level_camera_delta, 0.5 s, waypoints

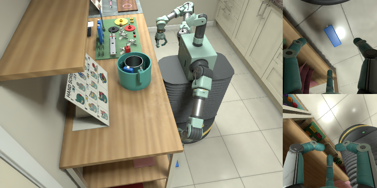R 142 1131 1600, 0 100 0, 53 0 -85, 30, tips 0 -23 133, 20 11 132, -20 11 133. L 229 1571 775, 0 100 0, 99 0 12, 135, tips 0 76 147, 65 -38 147, -66 -38 147. Base. Camera 1780, -2 75 66, 100 3 0

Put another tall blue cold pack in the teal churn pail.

R500541501500500500499t500500500i500500500m500500500 L501540501500500500499t500500500i500500500m501501500 B500500500
